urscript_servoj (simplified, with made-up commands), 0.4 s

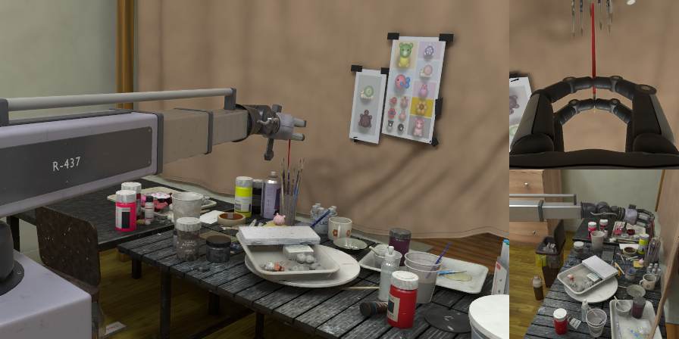R joints -18 153 153 -4 -11 -86, 1030 311 277, 94 29 -19, -29 96 1, 0, tips 19 -8 130, 18 6 130, -18 7 131, -18 -8 131. Torso joints 388. Camera -127 -582 455, 74 65 -20, 67 -74 5
servoj([-0.3103, 0.153, 0.153, -0.0662, -0.1945, -1.4967])
rq_move(255)
set_thumb([0.019, -0.008, 0.130])
set_index([0.018, 0.006, 0.130])
set_middle([-0.018, 0.007, 0.131])
set_ring([-0.018, -0.008, 0.131])
set_torso([0.388])

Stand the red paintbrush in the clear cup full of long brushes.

servoj([-0.3098, 0.153, 0.153, -0.0652, -0.1904, -1.4978])
set_thumb([0.019, -0.007, 0.129])
set_index([0.018, 0.003, 0.128])
set_middle([-0.018, 0.004, 0.129])
set_ring([-0.018, -0.004, 0.129])
set_torso([0.347])
